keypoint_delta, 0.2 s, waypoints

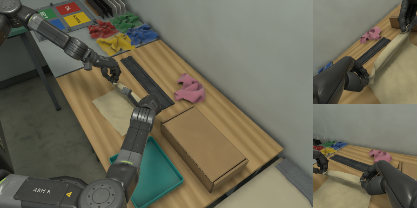R -60 731 633, -43 75 50, 72 -5 70, 0, tips 14 45 122, 22 56 126, 4 56 125, -13 51 122, -28 53 110. L -196 752 792, 8 100 -4, -91 5 -40, 0, tips 15 -44 123, 20 -56 126, 4 -55 125, -13 -50 122, -27 -52 109. Base. Camera 841, 0 76 65, 100 0 0

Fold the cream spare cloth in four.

R480500485502503498502502499t503514494i499489496m500495498l500500500 L488501488495500498495501499t503485494i500512495m500505498r500499500l500500500 B500500500
